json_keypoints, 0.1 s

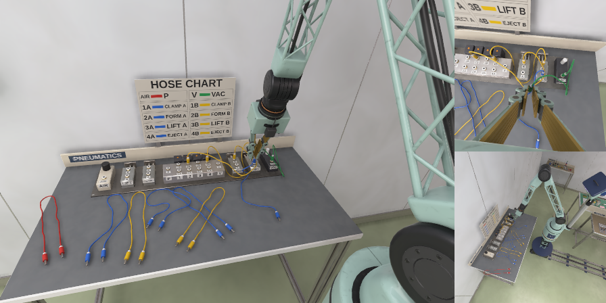R 102 -646 172, 2 -33 -94, -100 5 -4, 12. Base. Camera 434 107 721, -23 -80 -56, -97 24 5
{"arm": {"points": [100.1, -605.7, 285.4, 118.3, -646.7, 173.0, 86.2, -645.1, 171.8]}, "base": [0.0, 0.0, 0.000]}

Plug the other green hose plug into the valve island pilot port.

{"arm": {"points": [146.1, -624.3, 284.0, 158.8, -680.0, 178.0, 138.4, -679.4, 177.2]}, "base": [0.0, 0.1, 0.000]}
